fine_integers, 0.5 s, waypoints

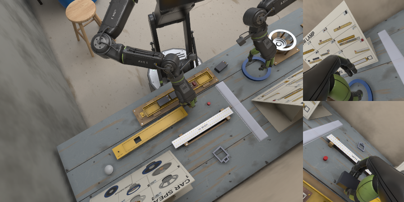R 519 -137 90, 1 1 -100, 94 35 1, 29, tips 15 25 124, 23 69 125, 6 69 125, -10 43 56, -22 42 51. L 467 204 156, 0 1 -100, -86 -51 -1, 42, tips 15 -18 124, 24 -75 126, 6 -75 125, -10 -40 66, -21 -39 59. Base. Camera 828 -319 951, -38 2 -93, 26 96 -8
51866,-13679,9030,17822,25805,186,2922,1521,2499,12398,2329,6931,12505,588,6912,12474,-1005,4314,5584,-2169,4181,5116,46711,20438,15552,-27194,15481,121,4213,1484,-1804,12424,2358,-7534,12553,592,-7498,12536,-972,-4005,6607,-2123,-3859,5919,0,0,0

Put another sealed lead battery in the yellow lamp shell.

48289,-9262,10175,18379,25431,196,1464,1723,5158,11520,2163,5614,12132,539,5608,11981,-1036,4260,5597,-2129,4179,5118,46689,20438,15547,-27195,15483,114,4210,1498,-1779,12426,2360,-7497,12557,588,-7527,12541,-974,-4007,6623,-2100,-3860,5922,10,-14,-1
